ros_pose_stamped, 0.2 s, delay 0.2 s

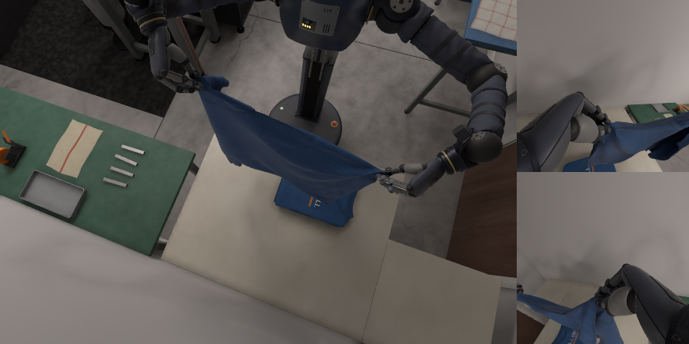R 573 -177 1603, 1 71 -71, 100 -2 0, 0, tips 13 41 124, 21 50 126, 1 51 126, -12 47 122, -27 49 109. L 587 317 1424, -1 -81 -58, -100 1 0, 0, tips 15 -41 125, 22 -53 126, 5 -49 126, -13 -47 122, -28 -49 109. Base. Camera 862 130 2196, -22 -16 -96, -35 93 -8
right_pose: {position: {x: 0.5733, y: -0.1768, z: 1.6028}, orientation: {x: -0.659, y: -0.647, z: -0.273, w: 0.270}}
right_gripper: {position: 0.0000}
right_thumb: {thumb_x: 0.0128, thumb_y: 0.0409, thumb_z: 0.1245}
right_index: {index_x: 0.0211, index_y: 0.0504, index_z: 0.1257}
right_middle: {middle_x: 0.0012, middle_y: 0.0507, middle_z: 0.1264}
right_ring: {ring_x: -0.0124, ring_y: 0.0473, ring_z: 0.1220}
right_little: {little_x: -0.0271, little_y: 0.0492, little_z: 0.1095}
left_pose: {position: {x: 0.5870, y: 0.3168, z: 1.4243}, orientation: {x: 0.625, y: -0.633, z: 0.321, w: 0.326}}
left_gripper: {position: 0.0000}
left_thumb: {thumb_x: 0.0150, thumb_y: -0.0405, thumb_z: 0.1252}
left_index: {index_x: 0.0216, index_y: -0.0526, index_z: 0.1263}
left_middle: {middle_x: 0.0050, middle_y: -0.0495, middle_z: 0.1263}
left_ring: {ring_x: -0.0129, ring_y: -0.0470, ring_z: 0.1217}
left_little: {little_x: -0.0280, little_y: -0.0492, little_z: 0.1091}
base: {forward: 0.0000, left: 0.0000, turn_left: 0.000}

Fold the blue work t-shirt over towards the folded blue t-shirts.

right_pose: {position: {x: 0.5735, y: -0.1878, z: 1.5845}, orientation: {x: -0.653, y: -0.653, z: -0.270, w: 0.272}}
right_gripper: {position: 0.0004}
right_thumb: {thumb_x: 0.0197, thumb_y: 0.0767, thumb_z: 0.1049}
right_index: {index_x: 0.0188, index_y: 0.0285, index_z: 0.1151}
right_middle: {middle_x: 0.0048, middle_y: 0.0390, middle_z: 0.1198}
right_ring: {ring_x: -0.0124, ring_y: 0.0479, ring_z: 0.1219}
left_pose: {position: {x: 0.5770, y: 0.3396, z: 1.4969}, orientation: {x: 0.642, y: -0.646, z: 0.290, w: 0.293}}
left_gripper: {position: 0.0003}
left_thumb: {thumb_x: 0.0199, thumb_y: -0.0781, thumb_z: 0.1049}
left_index: {index_x: 0.0190, index_y: -0.0313, index_z: 0.1161}
left_middle: {middle_x: 0.0050, middle_y: -0.0371, middle_z: 0.1192}
left_ring: {ring_x: -0.0128, ring_y: -0.0470, ring_z: 0.1217}
left_little: {little_x: -0.0279, little_y: -0.0497, little_z: 0.1091}
